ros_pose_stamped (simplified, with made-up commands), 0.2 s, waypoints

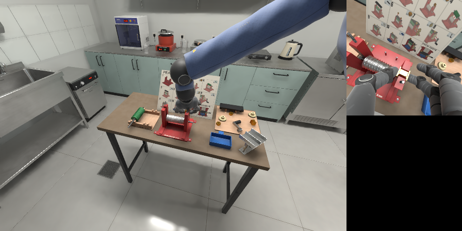R 789 -62 163, 58 -11 -80, 8 -98 19, 32, tips 0 -26 178, 15 41 178, -15 18 174. Base. Head 2 39. Camera 142 -3 649, 77 3 -63, 4 -100 0
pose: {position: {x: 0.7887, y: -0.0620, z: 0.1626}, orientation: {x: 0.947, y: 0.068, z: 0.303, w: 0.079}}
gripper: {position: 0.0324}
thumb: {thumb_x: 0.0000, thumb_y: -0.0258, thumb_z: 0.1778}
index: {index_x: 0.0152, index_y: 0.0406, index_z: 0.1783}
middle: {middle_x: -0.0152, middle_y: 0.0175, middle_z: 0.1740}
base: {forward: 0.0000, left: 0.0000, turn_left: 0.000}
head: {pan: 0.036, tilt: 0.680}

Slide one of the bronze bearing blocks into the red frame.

pose: {position: {x: 0.7890, y: -0.0599, z: 0.1400}, orientation: {x: 0.948, y: 0.067, z: 0.303, w: 0.076}}
gripper: {position: 0.0175}
thumb: {thumb_x: 0.0000, thumb_y: -0.0136, thumb_z: 0.1755}
index: {index_x: 0.0152, index_y: 0.0407, index_z: 0.1782}
middle: {middle_x: -0.0152, middle_y: 0.0006, middle_z: 0.1666}
base: {forward: 0.0000, left: 0.0001, turn_left: -0.001}
